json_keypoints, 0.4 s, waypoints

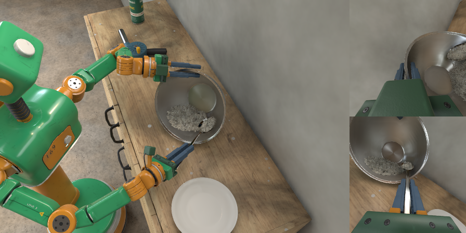R 494 180 71, 32 92 -23, 92 -24 31, 12. L 440 371 223, 87 46 -17, 13 -55 -83, 16. Camera 649 -280 878, -24 55 -80, 92 40 0
{"right": {"points": [455.5, 69.5, 99.5, 479.5, 183.5, 66.5, 508.7, 175.8, 76.5]}, "left": {"points": [335.2, 316.3, 243.6, 442.4, 361.1, 208.6, 437.8, 380.8, 238.4]}}

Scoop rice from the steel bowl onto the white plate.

{"right": {"points": [432.3, 54.3, 87.2, 446.7, 171.6, 62.1, 473.5, 166.1, 67.0]}, "left": {"points": [334.5, 315.9, 244.3, 440.8, 365.0, 216.1, 438.1, 376.2, 232.9]}}
